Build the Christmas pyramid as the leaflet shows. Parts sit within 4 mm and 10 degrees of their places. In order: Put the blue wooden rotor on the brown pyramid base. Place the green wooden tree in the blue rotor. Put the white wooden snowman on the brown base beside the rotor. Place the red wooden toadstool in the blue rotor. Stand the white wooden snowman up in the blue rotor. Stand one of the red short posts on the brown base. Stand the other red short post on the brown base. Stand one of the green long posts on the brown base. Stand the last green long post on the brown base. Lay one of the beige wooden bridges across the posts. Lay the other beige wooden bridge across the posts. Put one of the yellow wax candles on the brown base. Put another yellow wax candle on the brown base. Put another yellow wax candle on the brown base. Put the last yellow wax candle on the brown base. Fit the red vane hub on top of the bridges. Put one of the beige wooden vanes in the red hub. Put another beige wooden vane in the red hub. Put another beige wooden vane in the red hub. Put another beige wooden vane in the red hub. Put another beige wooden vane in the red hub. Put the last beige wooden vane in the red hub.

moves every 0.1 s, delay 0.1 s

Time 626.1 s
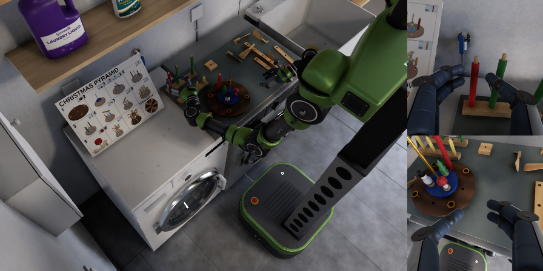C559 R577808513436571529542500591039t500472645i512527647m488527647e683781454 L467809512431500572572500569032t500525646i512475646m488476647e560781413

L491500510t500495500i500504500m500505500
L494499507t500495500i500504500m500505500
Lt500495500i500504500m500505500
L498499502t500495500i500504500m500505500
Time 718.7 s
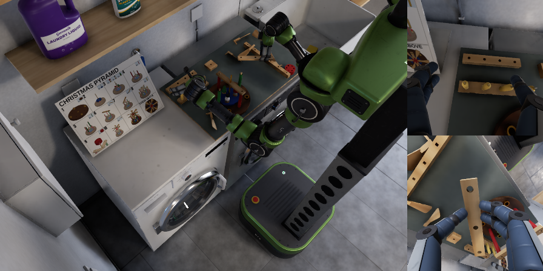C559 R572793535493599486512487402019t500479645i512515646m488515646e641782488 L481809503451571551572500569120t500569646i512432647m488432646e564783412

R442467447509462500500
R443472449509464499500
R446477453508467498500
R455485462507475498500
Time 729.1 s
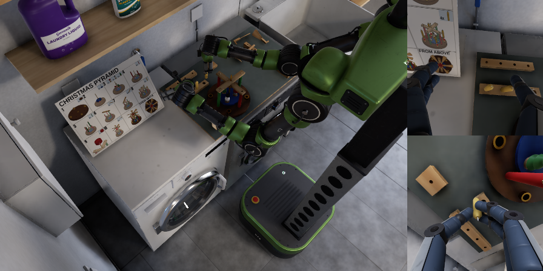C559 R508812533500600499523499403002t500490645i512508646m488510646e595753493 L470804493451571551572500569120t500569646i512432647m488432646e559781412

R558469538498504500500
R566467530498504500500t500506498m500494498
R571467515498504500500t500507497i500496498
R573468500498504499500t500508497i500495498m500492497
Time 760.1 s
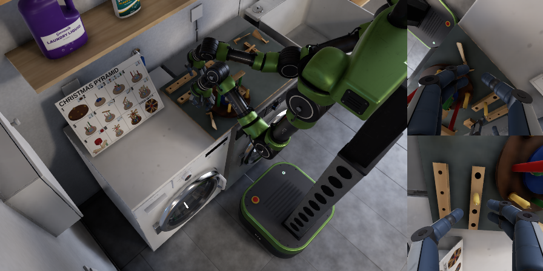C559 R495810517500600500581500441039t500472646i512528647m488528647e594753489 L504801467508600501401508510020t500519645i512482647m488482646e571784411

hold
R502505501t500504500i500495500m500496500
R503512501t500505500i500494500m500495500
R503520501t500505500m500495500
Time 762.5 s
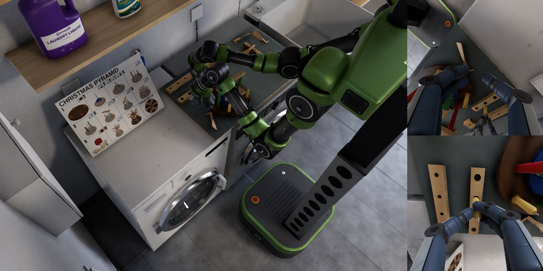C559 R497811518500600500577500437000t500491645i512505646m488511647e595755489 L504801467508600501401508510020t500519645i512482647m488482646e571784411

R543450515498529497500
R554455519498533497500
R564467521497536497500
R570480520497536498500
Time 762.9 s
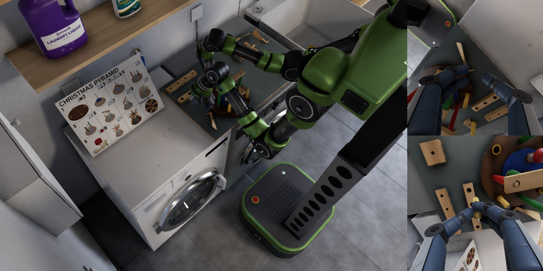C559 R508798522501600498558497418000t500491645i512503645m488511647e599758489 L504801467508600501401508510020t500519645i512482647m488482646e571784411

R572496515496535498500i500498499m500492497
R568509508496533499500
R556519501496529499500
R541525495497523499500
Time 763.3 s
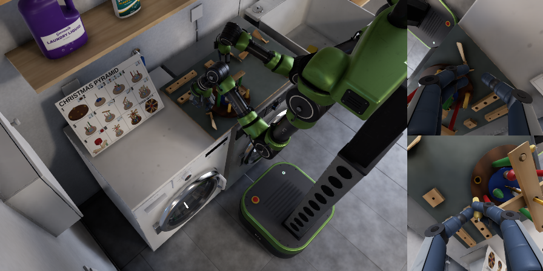C559 R530797527500600493522493403000t500491645i512503645m488511647e612769490 L504801467508600501401508510020t500519645i512482647m488482646e571784411

R525526494498515499500
R513523496
R505516498500504499500i500497498
hold
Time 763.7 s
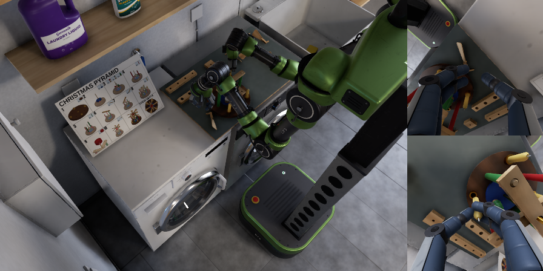C559 R536804526500600491509491401000t500491645i512503645m488511647e617772489 L504801467508600501401508510020t500519645i512482647m488482646e571784411

hold
hold
hold
R502500500
R502501500502500503500
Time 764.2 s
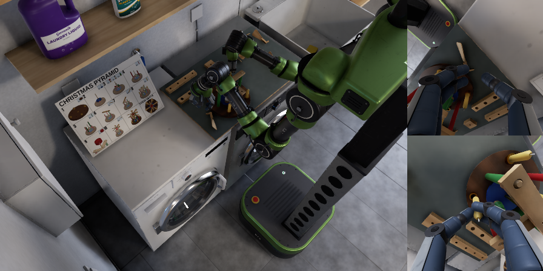C559 R536806526501600491508491401000t500491645i512503645m488511647e617772489 L504801467508600501401508510020t500519645i512482647m488482646e571784411

R503502500504500506500
R503503500504500507500
R503503500
R502504500
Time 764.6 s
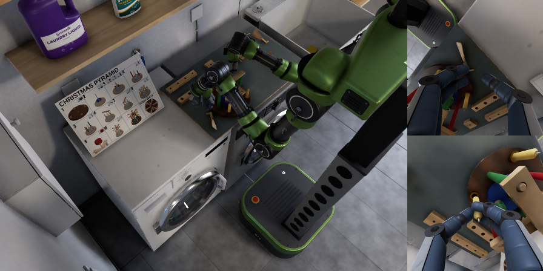C559 R537806526495600495508495400000t500491645i512503645m488511647e620774487 L504801467508600501401508510020t500519645i512482647m488482646e571784411

R501505500
R500506500
R501507500
R501507500
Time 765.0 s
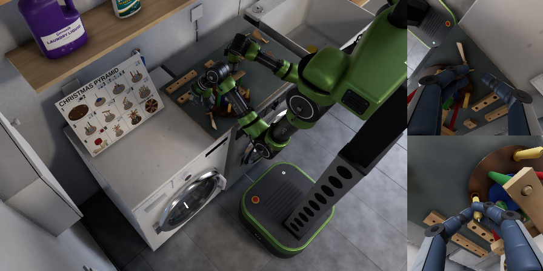C559 R536808526494600495508495400000t500491645i512503645m488511647e621775487 L504801467508600501401508510020t500519645i512482647m488482646e571784411

R502507500
R501507500
R501507500
R501507499
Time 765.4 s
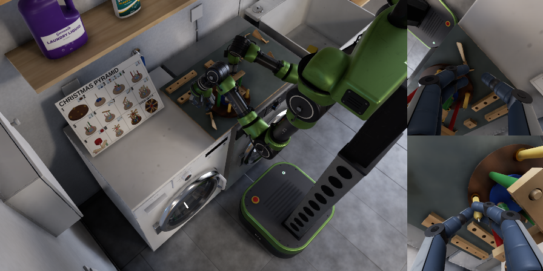C559 R536811526494600495508495400000t500491645i512503645m488511647e622775487 L504801467508600501401508510020t500519645i512482647m488482646e571784411

R501507499
R501507499
R501507500
R501507500
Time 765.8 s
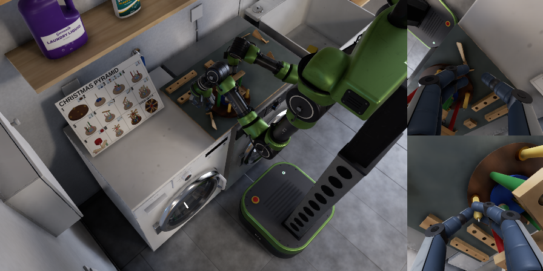C559 R536813526494600495508495400000t500491645i512503645m488511647e622775487 L504801467508600501401508510020t500519645i512482647m488482646e571784411

R502507500
R502508500t500506498i500498500m500494498
R502508499t500505498i500499500
R502509499t500506498i500498500
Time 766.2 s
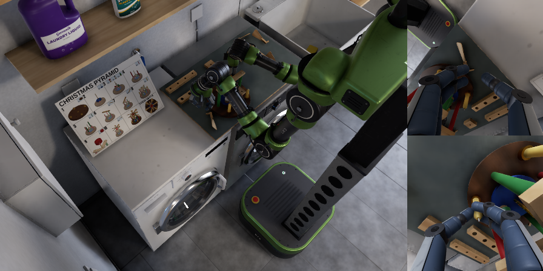C559 R536815526494600495508495400000t500491644i512503645m488511647e622775487 L504801467508600501401508510020t500519645i512482647m488482646e571784411

R501509499t500507497i500497499m500493497
Rm500492497
hold
R501499500
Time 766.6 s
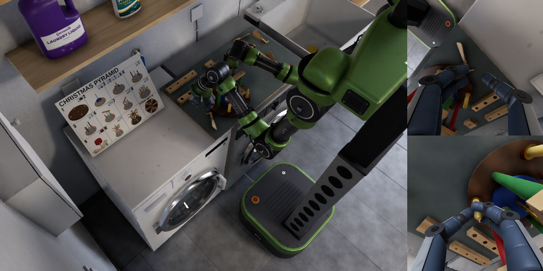C559 R536817526494600495508496400000t500492644i512503645m488511646e623775487 L504801467508600501401508510020t500519645i512482647m488482646e571784411

hold
hold
hold
hold
hold
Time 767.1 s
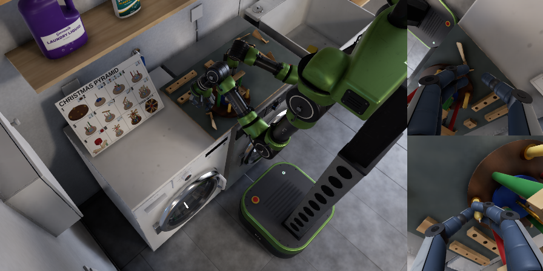C559 R536816526494600495508495400000t500492644i512503645m488512647e623775487 L504801467508600501401508510020t500519645i512482647m488482646e571784411

R502499499t500506498i500498499m500493498 L495497494
Rt500501499i500503500m500497498 L489494488
R502498499t500493500i500511501m500503499 L479489479
Rt500489502i500515502m500506500 L474486474
Rt500489502i500516502m500506500 L474486474
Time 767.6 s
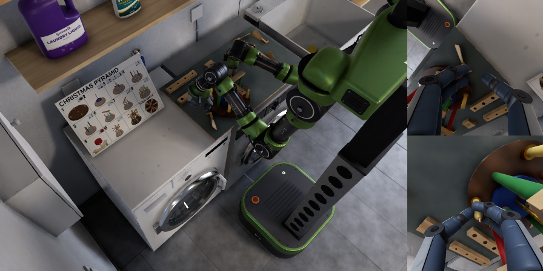C559 R536816526494600495508495400001t500490644i512504645m488513646e623775487 L501799464508600501401508510020t500519645i512482647m488482646e570784411

R501497500t500494501i500515502m500505500 L478489479
R502491500i500511501 L487493486
R502482501i500502500m500501500
R503473501i500498500m500499500 L498498497
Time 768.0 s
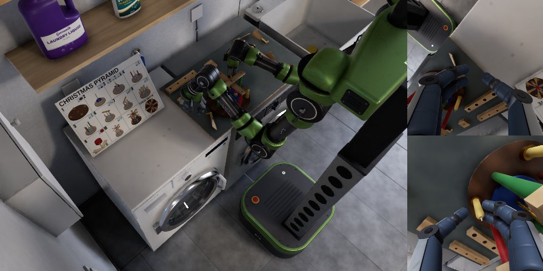C559 R537815526494600495508495400023t500481645i512522647m488520647e623775487 L493796457508600501401508510020t500519645i512482647m488482646e566783411

R504468503i500496500 L500498499
R509471508
R516476516
R529481527
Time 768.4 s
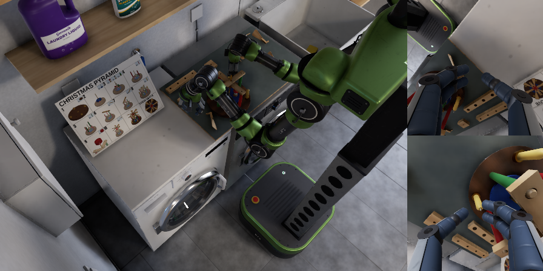C559 R537807527494600495508496400021t500481645i512519647m488519647e622775487 L493796457508600501401508510020t500519645i512482647m488482646e566783411

R540485537
R549488543
R550491543
R543493536
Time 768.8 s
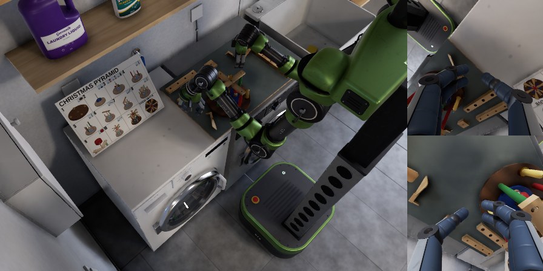C559 R547802536494600495508495400021t500481645i512519647m488519647e626776490 L493796457508600501401508510020t500519645i512482647m488482646e566783411

R532495527
R520497516
hold
hold
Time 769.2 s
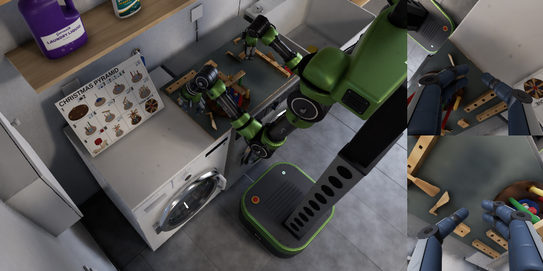C559 R558801547494600495508495400021t500481645i512518647m488519647e632778493 L493796457508600501401508510020t500519645i512482647m488482646e566783411

hold
hold
B500499500
B500490500
B499476500
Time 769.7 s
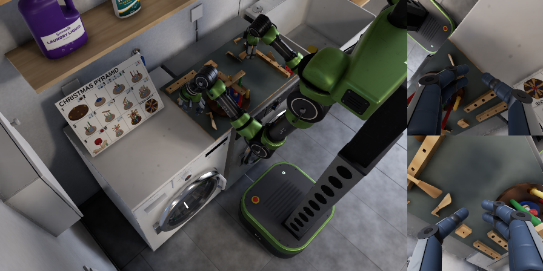C559 R559801547494600495508495400021t500481645i512518647m488519647e632778493 L493796457508600501401508510020t500519645i512482647m488482646e566783411

B499463500
B499460500
B499467500
B499482500
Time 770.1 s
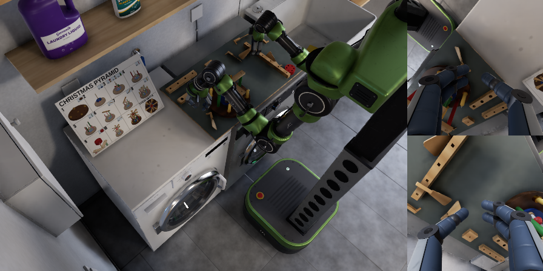C559 R570801558494600495508495400021t500481645i512518647m488519647e644778503 L504795467508600501401508510020t500519645i512482647m488482646e578783422

hold
hold
hold
hold
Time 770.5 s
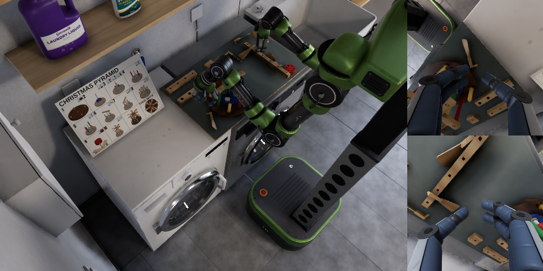C559 R572801559494600495508495400021t500481645i512518647m488519647e645778504 L506796468508600501401508510020t500519645i512482647m488482646e579783423

hold
hold
hold
hold
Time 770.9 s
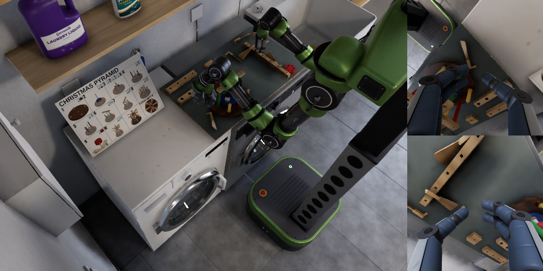C559 R572801559494600495508495400021t500481645i512518647m488519647e645778504 L506795468508600501401508510020t500519645i512482647m488482646e579783422

hold
hold
hold
hold
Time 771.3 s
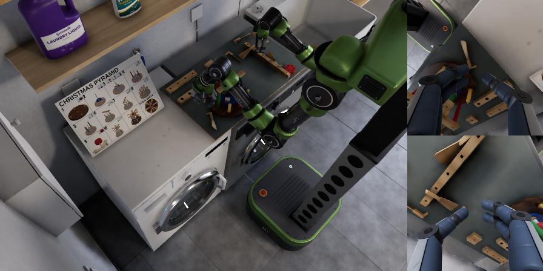C559 R571801558494600495508495400021t500481645i512518647m488519647e645778504 L505796468508600501401508510020t500519645i512482647m488482646e579783423

hold
R510502498501497499500t500492500i500508500m500507500 L499500501504497497500
R521506494502494496500t500484500i500516500m500516500 L495502501509494492500
R537512490504488492500t500477500i500523500m500523500 L491504502515488485500
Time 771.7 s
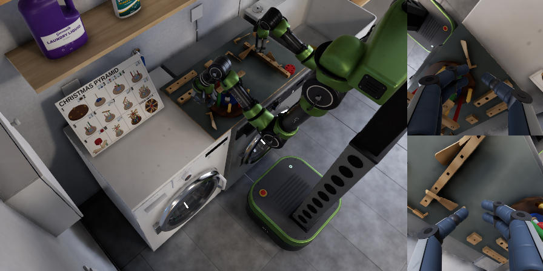C559 R572801558495600495509496401027t500477645i512522647m488521647e646779503 L505796468509600502401509509020t500519645i512482647m488482646e578783422

R552517487505482488500t500474500i500527500m500527500 L490505502519484479500
R565521485507477486500 L490506502520480475500
R573525484507474485500 L490505502520478472500
R575527483508475484500 L490505502518475471500
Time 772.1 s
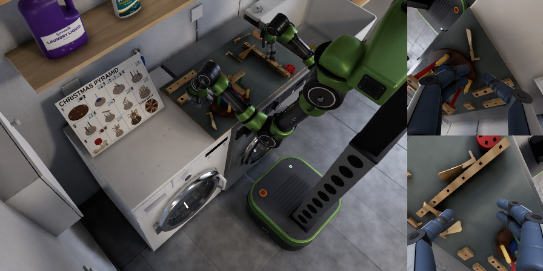C559 R588806555506600501527499404081t500450646i512548647m488548647e660784495 L503798470527593524404529496020t500519645i512482647m488482646e571781422

R573528484507476485500 L491505502517474471500
R562527486506480487500 L491506502516473471500
R550525490505484490500 L492506502514472471500
R533524494 L493506502513471471500
